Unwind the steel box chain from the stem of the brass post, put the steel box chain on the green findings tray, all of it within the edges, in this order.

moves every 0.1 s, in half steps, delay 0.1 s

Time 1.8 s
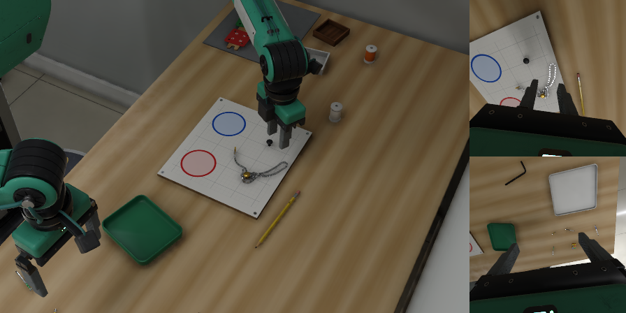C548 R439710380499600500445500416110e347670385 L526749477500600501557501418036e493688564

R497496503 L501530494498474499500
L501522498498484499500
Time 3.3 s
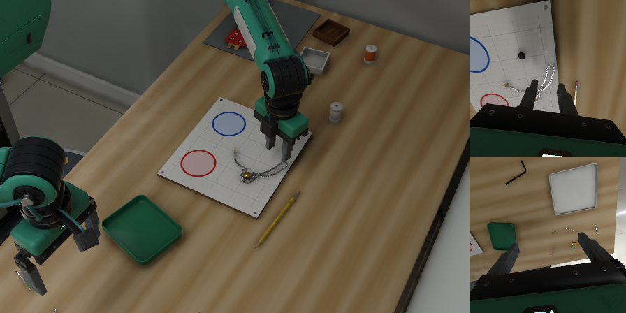C548 R439710381499600500445500416110e346670385 L527754476500600500568501426036e493690563

R499498502 L506522505
L508536506
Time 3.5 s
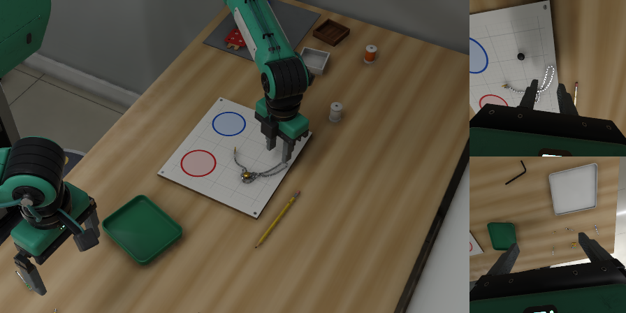C548 R439710381499600500445500416110e346670385 L527756477500600501568501426028e492692563

L508544506
L506542505
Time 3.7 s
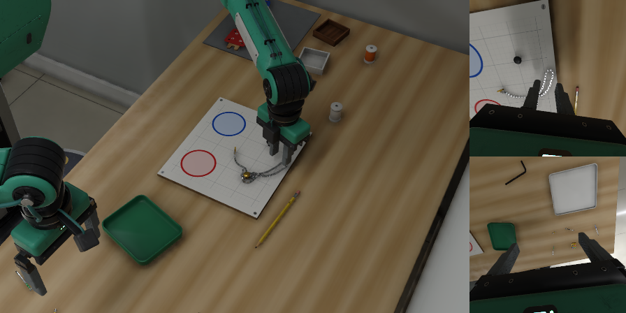C548 R439710381499600500445500416110e347670385 L528761477499600501568501426028e492694562

L502534505
L498522504
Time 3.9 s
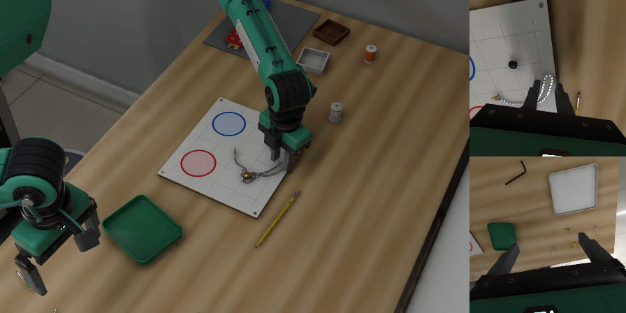C548 R439710381499600500445500416110e347670385 L529765477500600501568501426028e492697562

L498512504
hold
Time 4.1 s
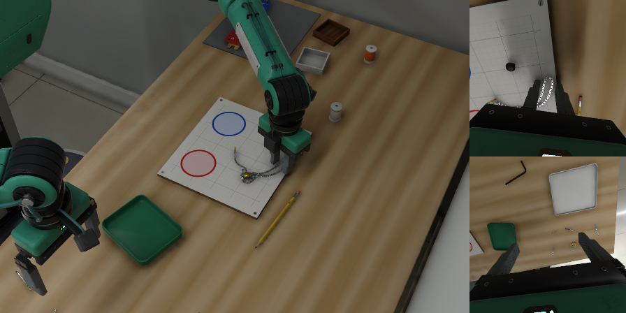C548 R439710381499600500445500416110e346670385 L529767477500600501568501426028e492698562

L499500502
L499500502500500500472
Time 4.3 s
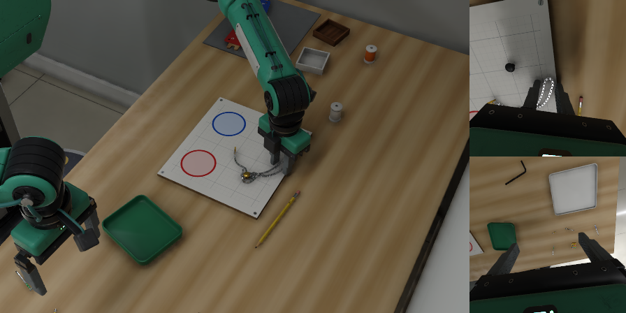C548 R439710381499600500445500416110e346670385 L529767477500600500568501426027e492698562

hold
hold
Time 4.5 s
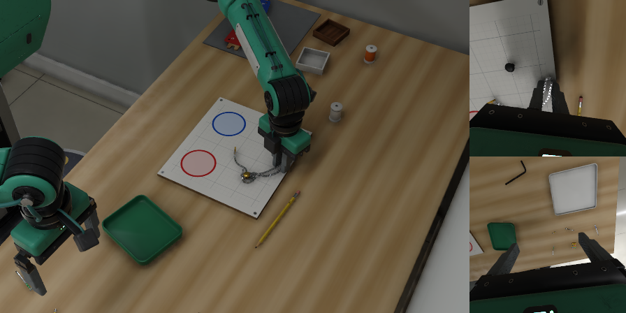C548 R439710381499600500445500416110e346670385 L529767477500600500568501426004e492698562

hold
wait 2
L497488501
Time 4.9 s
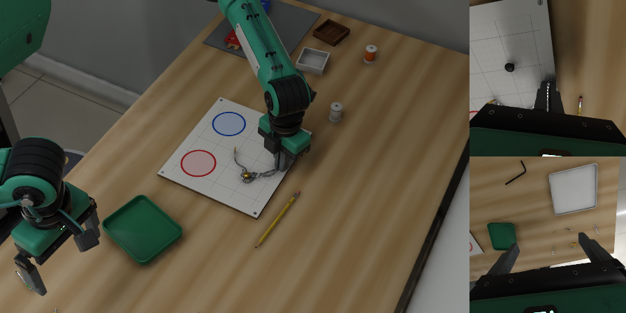C548 R439710381499600500445500416110e347670385 L529767477500600500568500426004e492698562

L496474500
L489456495e499476493
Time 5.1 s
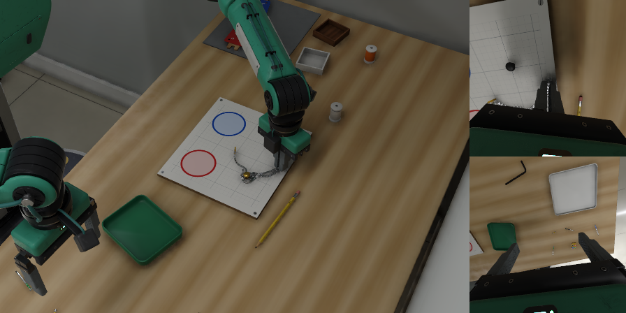C548 R439710381499600500445500416110e347670385 L529765477500600501568501426004e492697562

L480446491e499470493
L474442484
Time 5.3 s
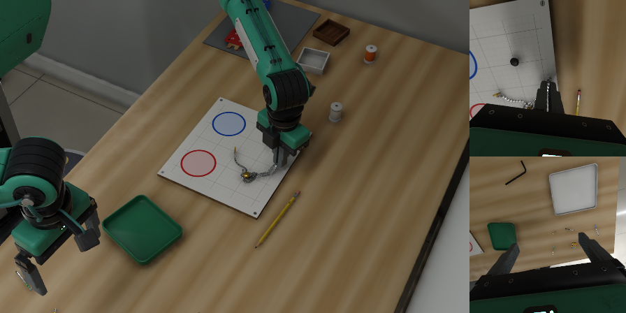C548 R439710381499600500445500416110e346670385 L527759476500600500568500426004e492693562

L471450476
L472458465
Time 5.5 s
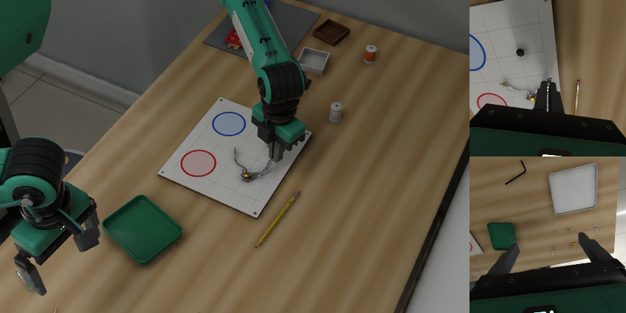C548 R439710381499600500445500416110e346670385 L524753473500600500568500426004e492690561

L471468458
L462472463
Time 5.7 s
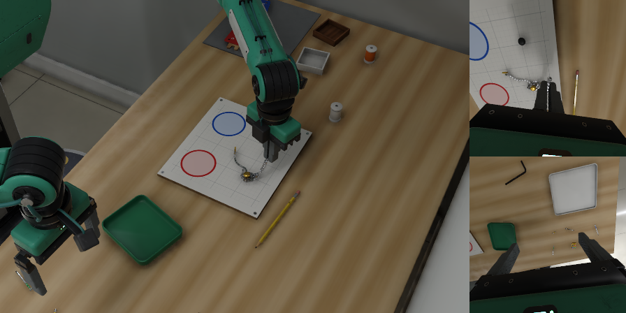C548 R439710381499600500445500416110e347670385 L521750468500600501568501426004e491689557

L452472476
L447472496498500499500e500480504
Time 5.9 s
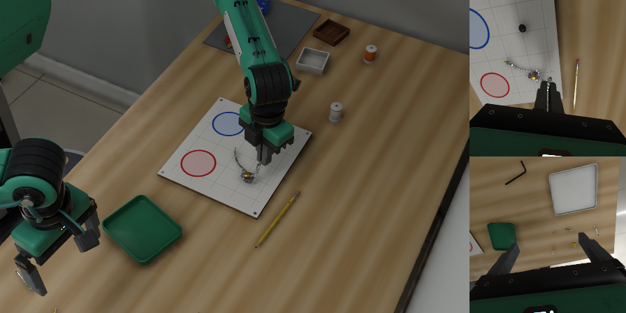C548 R439710380499600500445500416110e347670385 L516747465500600501568501426004e490688555

L445474510
L451476526
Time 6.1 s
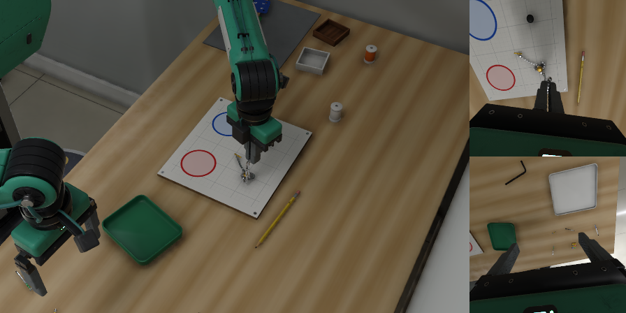C548 R439710381499600500445500416110e346670385 L510744466501600500568500426004e491685558

L458478538
L477480551
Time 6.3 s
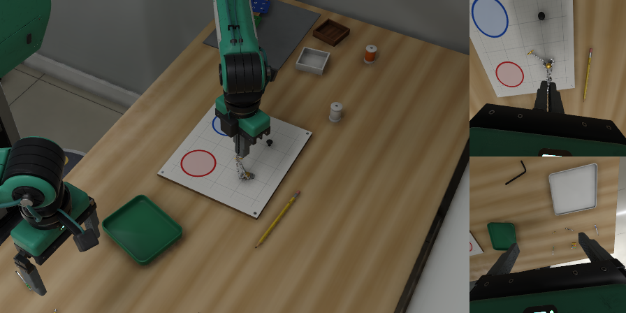C548 R439710381499600500445500416110e346670385 L505742470500600500568500426004e492684563

L495480559
L516482556
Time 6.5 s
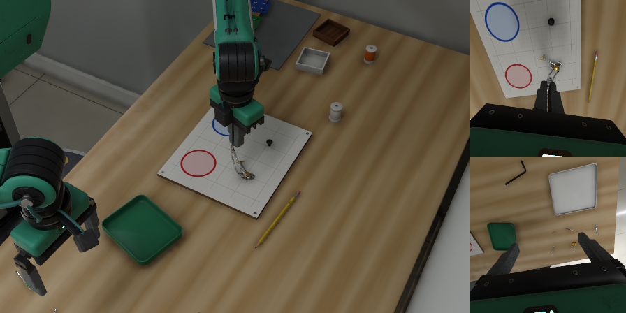C548 R439710381499600500445500416110e347670385 L504740476500600500568500426004e493683569

L532482545
L547484528
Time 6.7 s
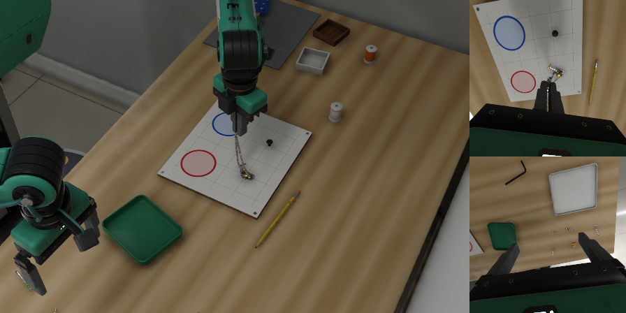C548 R439710381499600500445500416110e347670385 L508738481500600500568500426004e494683573

L555484510e498490490
L553484489
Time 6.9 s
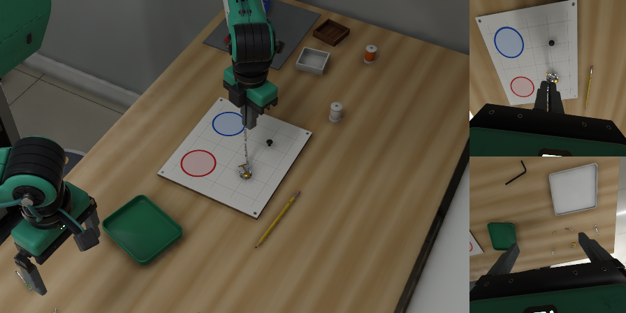C548 R439710381499600500445500416110e347670385 L514737482499600500568500426004e494682573

L547480473
L536482459
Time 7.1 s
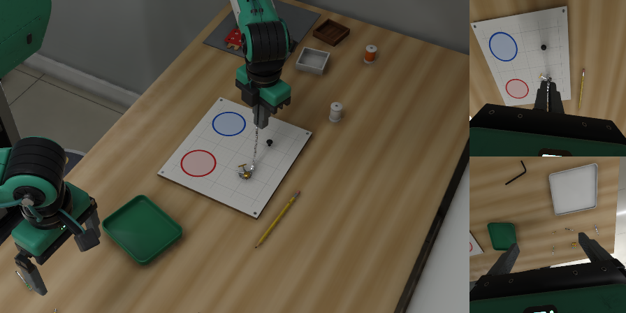C548 R439710381499600500445500416110e347670385 L519735479499600500568501426004e493681569

L523482449
L504482447
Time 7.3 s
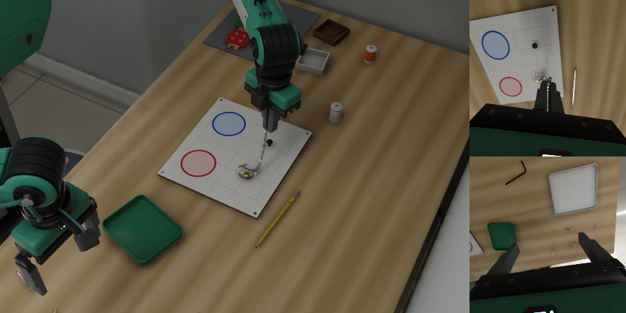C548 R439710381499600500445500416110e347670385 L522733473499600500568501426004e492681562

L489482447
L483486459
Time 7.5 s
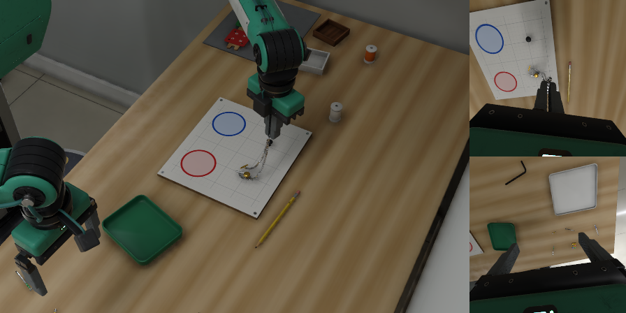C548 R439710381499600500445500416110e347670385 L521732467500600500568500426004e490680555

L483490475
L489494491
